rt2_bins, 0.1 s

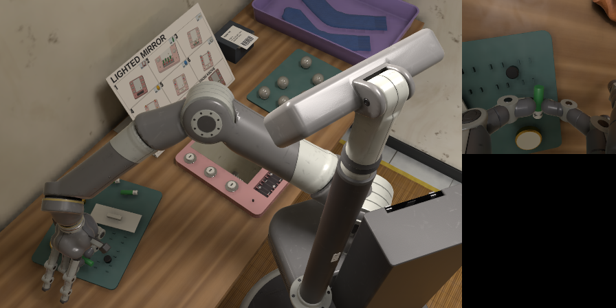R 269 639 49, -7 9 -99, -65 75 11, 6, tips 0 -17 158, 30 107 170, 0 13 160, -30 108 170. Base. Camera -357 430 1270, 55 -18 -81, -31 -95 0

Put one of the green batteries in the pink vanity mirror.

0 129 114 143 129 129 126 255 128 128 128 128 128 128 128 128 128 128 128 128 128 128 128
